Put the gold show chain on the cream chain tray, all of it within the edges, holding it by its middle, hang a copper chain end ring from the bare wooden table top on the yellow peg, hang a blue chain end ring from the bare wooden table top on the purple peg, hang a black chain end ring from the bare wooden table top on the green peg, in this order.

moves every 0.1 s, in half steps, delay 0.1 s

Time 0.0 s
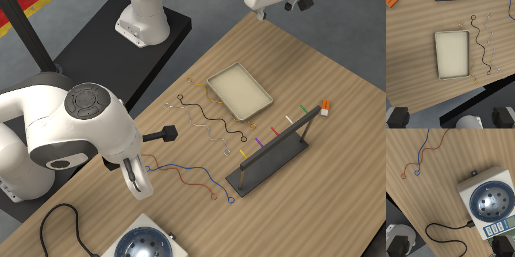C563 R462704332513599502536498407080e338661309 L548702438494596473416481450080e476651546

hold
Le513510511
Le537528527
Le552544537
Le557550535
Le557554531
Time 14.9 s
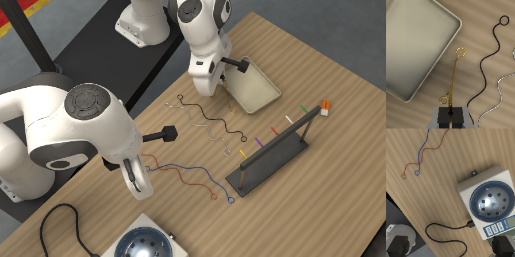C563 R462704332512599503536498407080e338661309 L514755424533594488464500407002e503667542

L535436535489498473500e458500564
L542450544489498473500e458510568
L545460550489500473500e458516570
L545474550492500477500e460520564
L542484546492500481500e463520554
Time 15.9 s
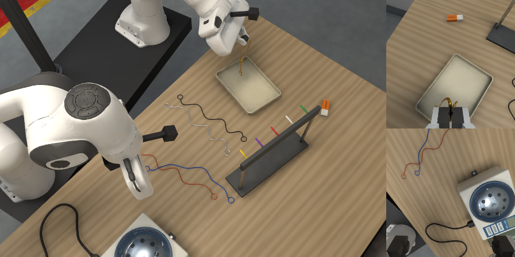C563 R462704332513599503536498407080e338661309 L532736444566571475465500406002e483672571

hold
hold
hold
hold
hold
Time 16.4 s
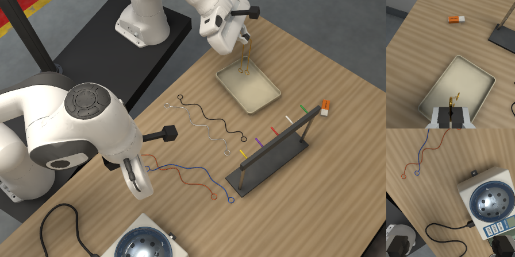C563 R462704332513599502536498407080e338661309 L533736445567570475465500406002e482673572

hold
hold
hold
hold
hold
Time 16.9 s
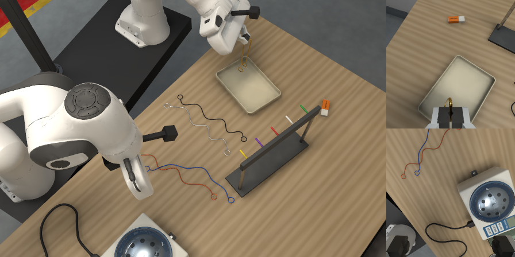C563 R462704332513599502536498407080e338661309 L533736445567570475465500406002e482673572

hold
hold
hold
hold
hold
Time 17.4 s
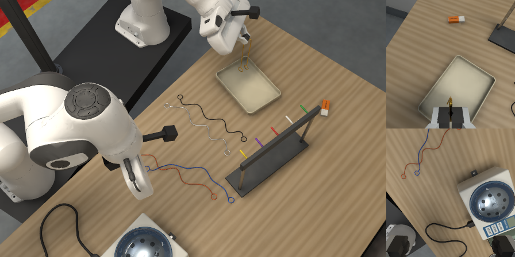C563 R462704332513599502536498407080e338661309 L533736445567570475465500406002e482673572

hold
hold
hold
hold
hold
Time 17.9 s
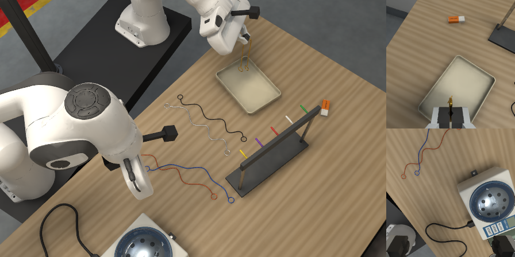C563 R462704332513599502536498407080e338661309 L533736445567570475465500406002e482673572

hold
hold
hold
hold
hold
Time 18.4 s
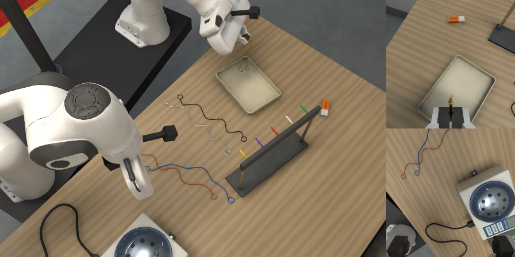C563 R462704332513599502536498407080e338661309 L533736445567570475465500406002e482673572

hold
hold
hold
L500508500
L502520500
